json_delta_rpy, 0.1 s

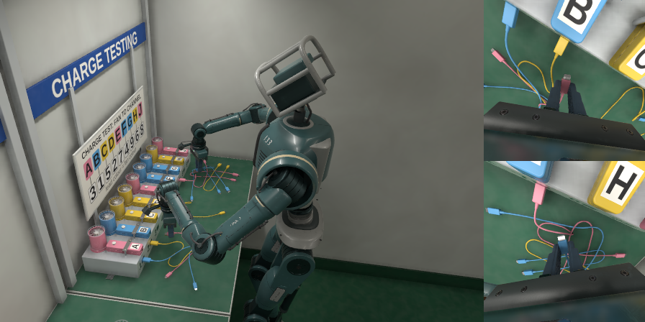R 449 -365 70, -1 -1 -100, 58 -82 0, 15. L 453 97 69, -1 0 -100, 29 -96 0, 15. Base. Camera 116 1105 1068, 7 -84 -53, -99 -12 6

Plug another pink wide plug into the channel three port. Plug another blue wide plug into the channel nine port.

{"right": {"position": {"x": 7.5, "y": -23.9, "z": -0.4}, "rotation": {"roll": 0.0, "pitch": -0.2, "yaw": -8.6}, "grip": 0.00}, "left": {"position": {"x": 10.0, "y": -15.0, "z": -5.8}, "rotation": {"roll": -0.1, "pitch": 0.1, "yaw": -5.2}, "grip": 0.00}}
